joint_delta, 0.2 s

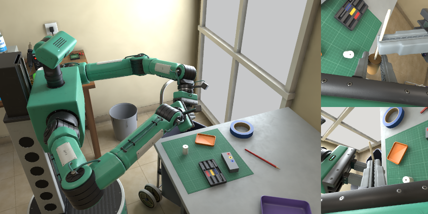R joints -40 109 56 113 115 -39 -144, 603 -294 213, 62 58 -54, 23 -78 -58, 2. L joints 96 -6 -74 61 -66 71 12, 583 -275 177, -17 -67 -72, -77 -37 52, 24. Torso joints 420. Camera 292 -1234 960, 15 80 -58, 98 -20 -2

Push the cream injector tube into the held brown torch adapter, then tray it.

R497504503496514493492498 L501499502496499496499476
